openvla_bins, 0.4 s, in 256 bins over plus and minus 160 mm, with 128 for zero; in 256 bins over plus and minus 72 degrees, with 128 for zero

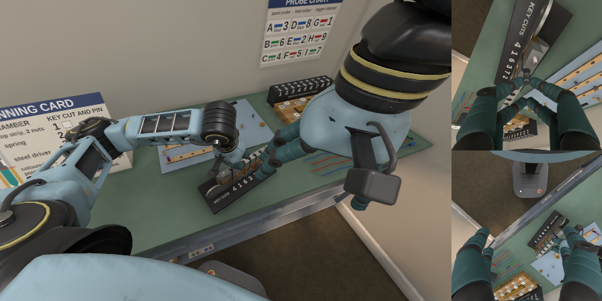R 120 37 238, 0 64 77, -94 -27 22, 112, tips 19 -66 131, 19 66 131, -19 66 131, -19 -66 131. L 25 28 521, 17 36 92, -86 -39 32, 7, tips 18 11 130, 19 -11 131, -19 -6 129, -19 6 129. Base. Head 20 50. Camera 573, 0 -64 -77

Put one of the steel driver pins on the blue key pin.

128 128 128 128 128 128 255 128 128 128 128 128 128 128 128 128 128 128 128 128 129 128 127 128 128 0 128 128 128 128 128 128 128 128 128 128 128 128 128 128 128 128 128
